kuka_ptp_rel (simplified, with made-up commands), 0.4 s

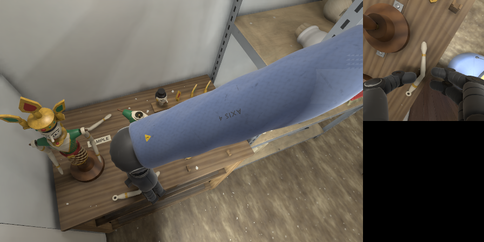R joints 108 6 -128 101 -52 12 -25, 707 78 60, -1 0 -100, -89 -46 1, 29, tips 0 -27 159, 15 25 160, -15 24 160. Torso joints 627. Base. Camera 528 70 801, 44 -23 -87, -33 -94 9

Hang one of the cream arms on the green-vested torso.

PTP_REL {A1 -1.76, A2 -0.17, A3 -0.24, A4 -0.72, A5 -0.02, A6 -1.42, A7 -1.55}
GRIP(28.2)
SET_thumb({thumb_x 0.0, thumb_y 0.9, thumb_z -0.2})
